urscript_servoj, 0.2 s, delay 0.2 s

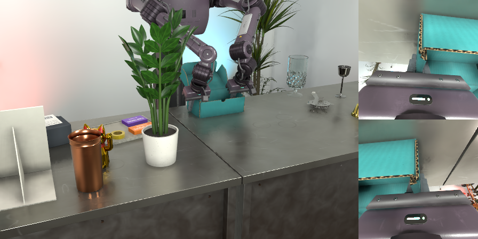R joints 86 6 -128 60 -71 38 -38, 444 -103 22, -47 0 -88, -1 -100 0, 9. L joints 87 5 -129 58 -74 41 -41, 443 106 29, -50 1 -87, -2 -100 -1, 10. Torso joints 865. Base. Camera 1972 -788 603, -87 35 -36, 38 92 -1
servoj([1.5039, 0.1130, -2.2360, 1.0490, -1.2427, 0.6692, -0.6595]) # right
rq_move(233) # right
servoj([1.5102, 0.0887, -2.2511, 1.0177, -1.2874, 0.7092, -0.7138]) # left
rq_move(232) # left
set_torso([0.865])
set_base([0.000, 0.000, 0.0000])

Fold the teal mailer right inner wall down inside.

servoj([1.4703, 0.0581, -2.2894, 0.9502, -1.2589, 0.7556, -0.7194]) # right
rq_move(235) # right
servoj([1.4657, 0.0393, -2.2932, 0.9184, -1.2813, 0.7623, -0.7588]) # left
rq_move(234) # left
set_torso([0.864])
set_base([0.000, 0.000, 0.0004])
